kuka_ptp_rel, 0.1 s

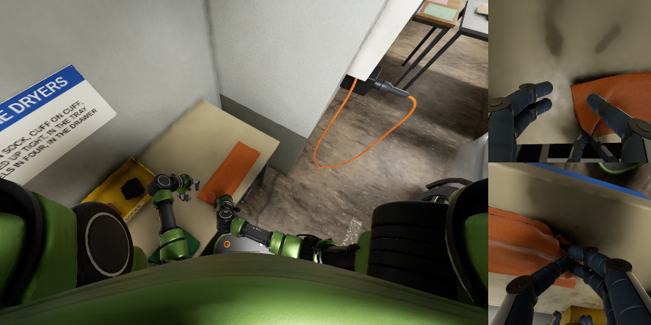R joints -67 -6 83 -54 -58 -66, 325 135 856, 23 37 -90, -95 29 -13, 0, tips 0 -5 145, 12 7 147, -12 6 147. L joints 25 -16 103 40 -77 111, 370 269 896, -6 -9 -99, 75 -66 2, 42, tips 0 30 146, 12 -29 146, -12 -29 146. Torso joints 798. Base. Head 0 63. Camera 95 1 1784, 45 0 -89, 0 -100 0

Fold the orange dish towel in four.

L: PTP_REL {A1 -1.24, A2 -0.29, A3 -0.72, A4 -0.05, A5 1.44, A6 -0.71}
L: GRIP(41.9)
